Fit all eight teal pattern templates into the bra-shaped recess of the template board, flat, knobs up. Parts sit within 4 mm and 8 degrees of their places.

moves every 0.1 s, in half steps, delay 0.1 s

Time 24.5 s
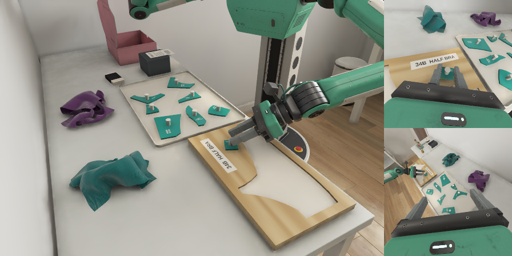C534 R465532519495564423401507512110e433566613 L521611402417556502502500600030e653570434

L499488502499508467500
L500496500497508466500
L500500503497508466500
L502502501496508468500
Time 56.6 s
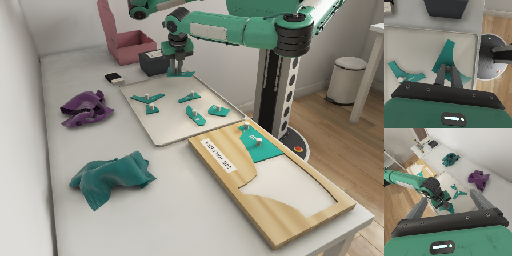C534 R465532519495564423401507512110e433566613 L479606503484594531589500545015e569556441

L507492446500462500500
L509496447500464500500e535490478
L510498448500464500500
L510500445500462500500
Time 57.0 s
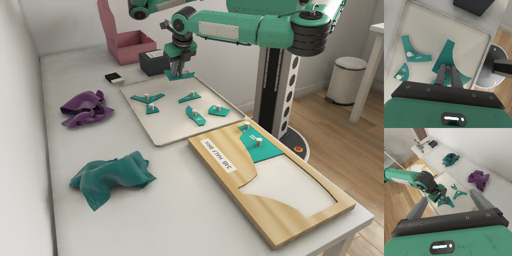C534 R464532519495564423401507512110e433566613 L480605491476594526573500568015e577554436

L512498447500462500500
L514498446500464500500
L513498445500464500500
L514498446500464500500
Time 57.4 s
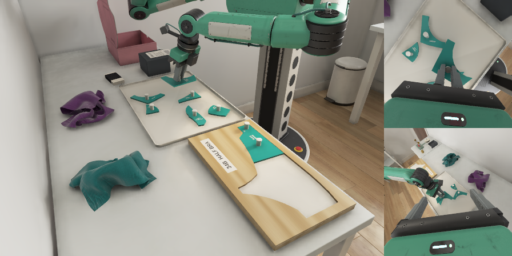C534 R465532519495564423401507512110e433566613 L483605479469593518551500586015e585553432

L516498448498464499500
L516498448497462500500
L516498448499462502500
L517498449500464500500
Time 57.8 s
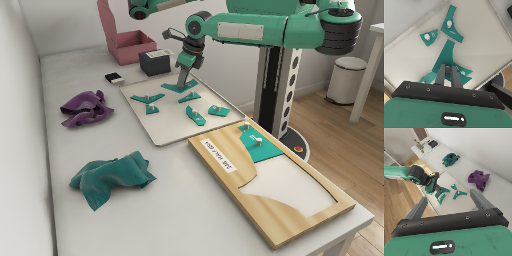C534 R465532519495564423401507512110e433566613 L486605467465593508524500597015e592552430

L520498449500464500500
L520498449500462500500
L520500449500462500500
L522500450500464500500
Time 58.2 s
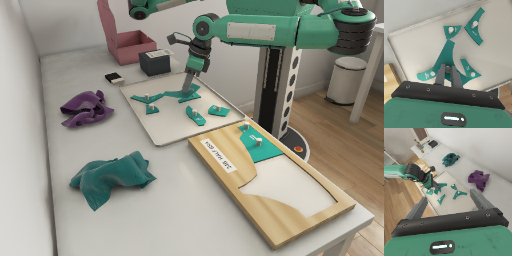C534 R465532519495564423401507512110e433566613 L490605456464593499495500600015e598552428

L523498449498464499500
L523498451498462499500e518488494
L525498450500462500500e517492496
L526498451500464500500e520498496
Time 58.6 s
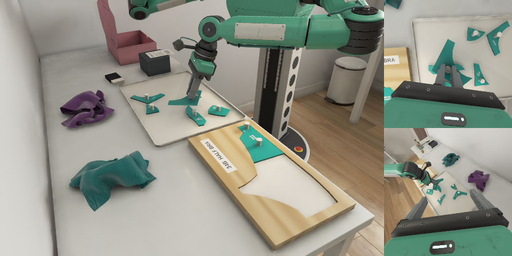C534 R465532519495564423401507512110e433566613 L494605446466594490471500596015e603550427

L528498453500464500500
L528498453500464500500
L528498453500462500500
L529498454498462499500
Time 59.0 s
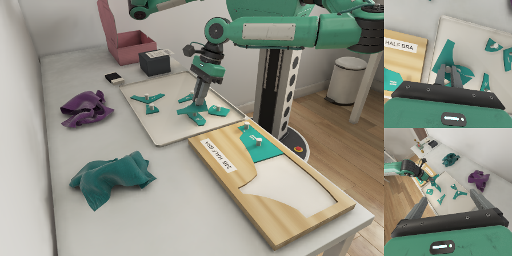C534 R465532519495564423401507512110e433566613 L500605435470594481445499584015e608550426

L531498455498464499500
L531498455499464502500
L534498455499462502500
L534498455500462500500
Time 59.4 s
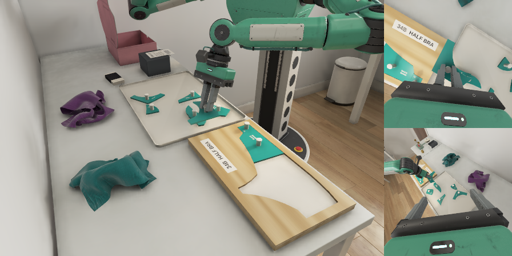C534 R465532519495564423401507512110e433566613 L507605425477593473424499565015e612550425

L532498456500464500500
L534498458500464500500
L537498458498462499500
L537498458498462499500e511496499
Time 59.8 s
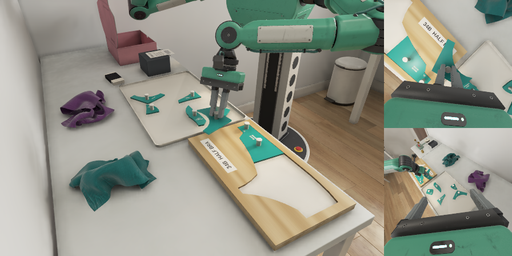C534 R465532519495564423401507512110e433566613 L514605415485594468408499540015e615550425

L538498459500464500500e511496499
L538498459500464500500e511498499
L540498460500464500500e508502499
L540496460500462500500e511498499
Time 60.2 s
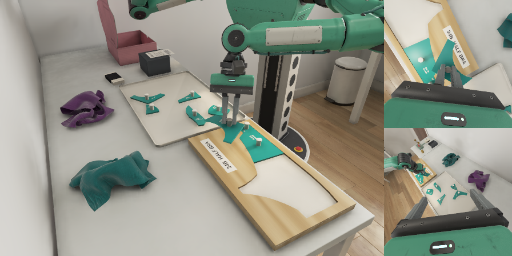C534 R465532519495564423401507512110e433566613 L523605404496594465400499509015e618550425

L540498463498462499500
L541498462498464499500
L541498464500464500500
L543498463500464500500
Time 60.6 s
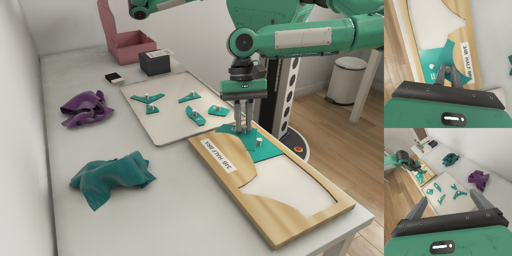C534 R465532519495564423401507512110e433566613 L531605397505594465401500484015e621550425

L543498463500464500500
L544498464500462500500
L544498467498462499500
L544500467498464499500
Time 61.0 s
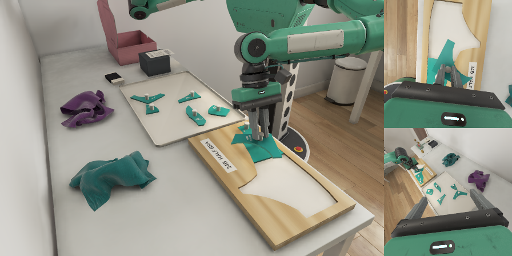C534 R465532519495564423401507512110e433566613 L542606388516594469412500453015e624550425

L544502467499466502500
L540506471499468502500
L534510476500472500500
L523518486500482500500
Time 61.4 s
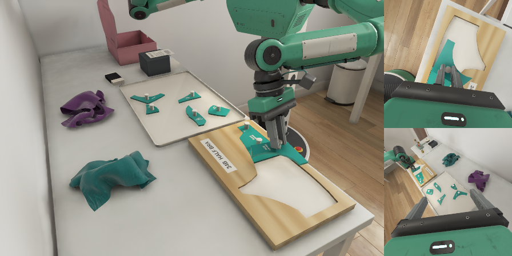C534 R465532519495564423401507512110e433566613 L550607382522594473424499435015e627551425

L514524493498490499500
L507516498
L502502501500500500500
hold
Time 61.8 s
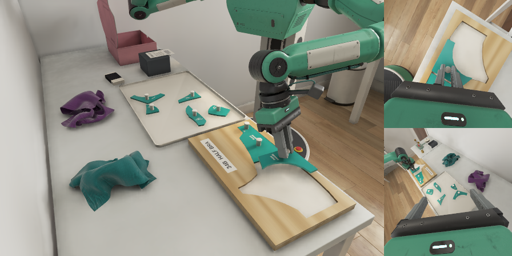C534 R465532519495564423401507512110e433566613 L553611380524594474429499430015e627553425

hold
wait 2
L499498502
L497498503
hold
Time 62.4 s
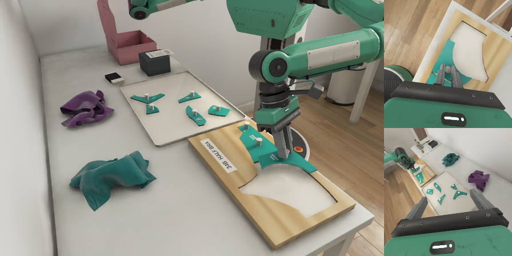C534 R465532519495564423401507512110e433566613 L552611380524594474429499430015e626553425

hold
hold
L503508503
L503516503
L502516501
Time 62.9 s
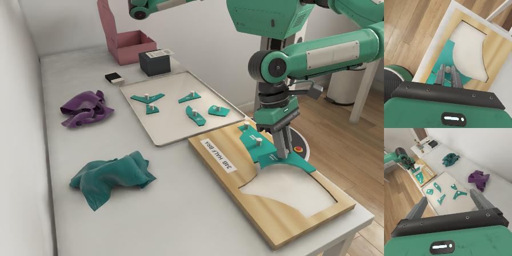C534 R465532519495564423401507512110e433566613 L552613380524594474429499430015e627553425

L500512500
L502506501
hold
L502498501
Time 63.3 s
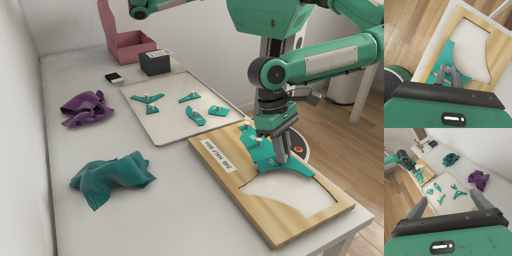C534 R465532519495564423401507512110e433566613 L552615380524594474429499430015e626554425

hold
hold
L499504502500500500493
L497510500497500500493
L500510500497500500493
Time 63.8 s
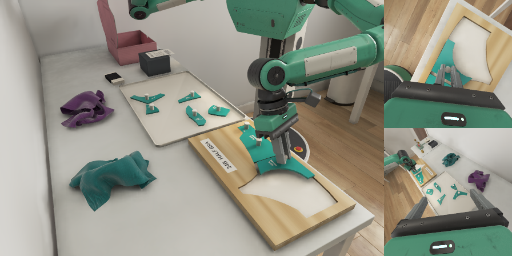C534 R465532519495564423401507512110e433566613 L552617380524593473429499430014e626555425

L502508501
L501506508
L498502514
L498498514
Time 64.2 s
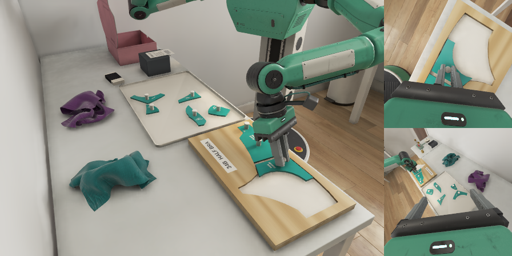C534 R465532519495564423401507512110e433566613 L551618381524593473429499430014e626556425

L500498513500498500500
L501500508
L500502503e489494498
Le493496499
